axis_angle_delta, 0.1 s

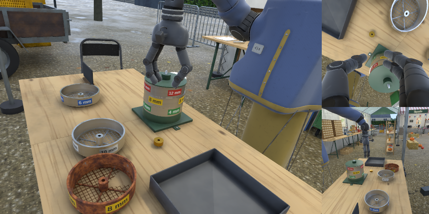R 725 82 217, -2 -1 -100, 56 -83 0, 45, tips 0 -34 176, 15 33 178, -15 33 178. Camera 1048 622 445, -45 -76 -46, -88 46 9

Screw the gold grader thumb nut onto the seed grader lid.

position: 1.8 3.0 -4.1; rotation: 0.07 -0.06 1.00 5.5; gripper: 4.5; thumb: 0.0 0.0 0.0; index: 0.0 0.0 0.0; middle: 0.0 0.0 0.0
